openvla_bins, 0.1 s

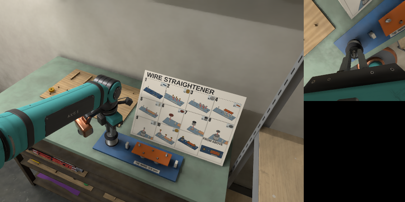R -169 125 862, -6 74 67, 69 51 -51, 21. Camera 763, 7 -74 -67

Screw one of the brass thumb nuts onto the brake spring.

128 119 124 128 128 128 46
